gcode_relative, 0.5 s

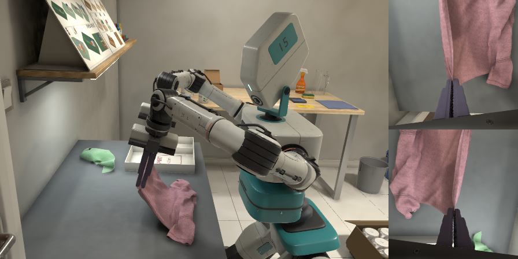R 491 -29 159, 24 3 -97, 97 -5 24, 4. L 502 196 160, 25 -5 -97, -97 3 -25, 3. Base. Camera 451 1064 632, -10 -94 -33, -99 9 5

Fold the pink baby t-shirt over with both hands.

T1 G91 G1 X-42.9 Y-1.8 Z61.0 A1.6 B-5.5 C-0.5 S4.1
T2 G91 G1 X-43.9 Y-1.3 Z60.2 A-2.2 B-5.3 C0.4 S3.9
